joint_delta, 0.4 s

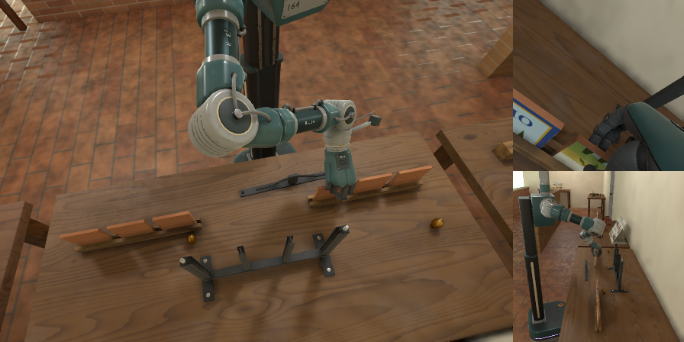R joints 72 29 -117 114 25 -84 122, 448 -48 94, 0 0 -100, 95 -30 0, 23, tips 15 28 124, 24 66 125, 6 66 125, -10 40 66, -21 39 59. Torso joints 792. Base. Camera 639 -394 775, -45 21 -87, 48 88 -3

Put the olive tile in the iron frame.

R501501500501500500500493t500502500i500496500m500495500r500500501l500500500
